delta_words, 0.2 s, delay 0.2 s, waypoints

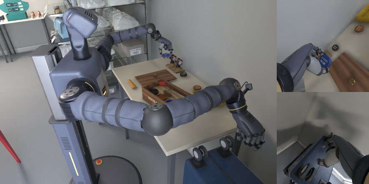R 369 579 525, 0 100 0, 56 0 -83, 30, tips 15 16 124, 15 78 126, 6 44 74, -10 40 66, -22 39 60. L 167 554 1368, 2 100 1, -99 2 -15, 31, tips 15 -14 124, 15 -76 125, 6 -45 62, -10 -42 56, -22 -42 51. Base. Camera 727, -3 53 84, 100 6 0

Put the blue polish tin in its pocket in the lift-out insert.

R down 1 tipaway 0 open 1t500500500m500500500r500500500l500500500 L left 7 down 2 near 101 tipnear 1 cw 8 close 16t501482497i502518496m500501500r501500500l501501501 B500500500
